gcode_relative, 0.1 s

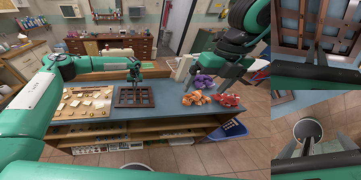R 385 -219 315, 0 0 -100, 0 -100 0, 110. L 668 43 49, 0 -1 -100, -7 100 -1, 8. Base. Camera 138 4 531, 72 5 -69, 6 -100 0

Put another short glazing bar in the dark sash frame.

T2 G91 G1 X-0.1 Y0.7 Z0.2 A0.0 B0.0 C0.0 S0.3
